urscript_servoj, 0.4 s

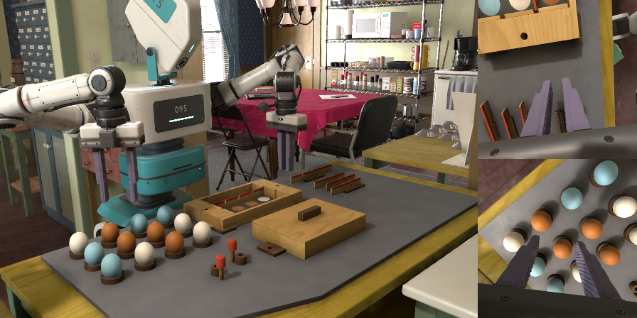R joints 142 70 -125 101 -71 101 -103, 403 -407 138, 0 0 -100, 76 65 0, 55. L joints 126 36 -118 104 117 -79 143, 437 165 80, 0 0 -100, -100 10 0, 16. Torso joints 283. Base. Camera 1308 -964 494, -66 70 -26, 73 68 -3
servoj([2.4837, 1.2153, -2.1883, 1.7572, -1.2396, 1.7654, -1.7923]) # right
rq_move(145) # right
servoj([2.1970, 0.6315, -2.0582, 1.8238, 2.0348, -1.3753, 2.4964]) # left
rq_move(223) # left
set_torso([0.283])
set_base([0.000, 0.000, 0.0000])

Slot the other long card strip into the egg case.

servoj([2.4819, 1.2159, -2.1896, 1.7595, -1.2418, 1.7632, -1.7912]) # right
servoj([2.2351, 0.8717, -2.1272, 1.8403, 1.9615, -1.4503, 2.2967]) # left
set_torso([0.284])
set_base([0.000, 0.000, -0.0003])
